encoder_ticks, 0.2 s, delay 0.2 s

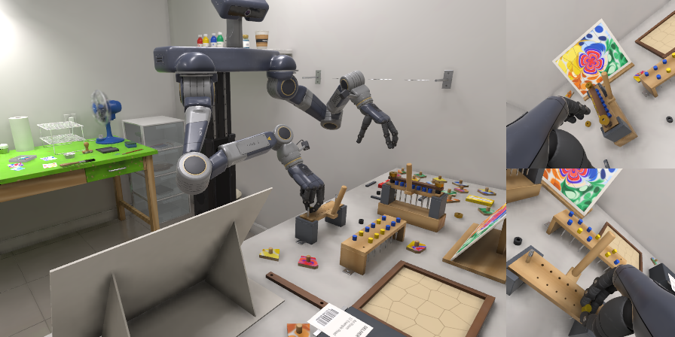R joints 37 48 -98 113 13 -88 72, 425 -56 93, 0 0 -100, 100 2 0, 2, tips 15 38 124, 24 57 125, 6 53 125, -10 43 56, -22 42 51. L joints 67 63 -65 117 51 -92 33, 462 270 250, 0 0 -100, -100 0 0, 96, tips 15 12 123, 21 -106 124, 4 -106 125, -13 -107 122, -28 -104 102. Torso joints 615. Base. Camera 958 -848 509, -67 68 -29, 71 70 -1
2467,2597,936,3331,2193,1045,2865,2,15,38,124,24,57,125,6,53,125,-10,43,56,-22,42,51,2810,2762,1305,3384,2631,999,2419,96,15,12,123,21,-106,124,4,-106,125,-13,-107,122,-28,-104,102,615,0,0,2048

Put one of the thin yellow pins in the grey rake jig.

2452,2609,969,3348,2217,1016,2855,10,15,34,124,24,61,125,6,57,124,-10,43,56,-22,41,51,2810,2762,1305,3385,2631,998,2419,96,15,12,123,21,-106,124,4,-106,125,-13,-107,122,-28,-104,102,615,0,0,2048
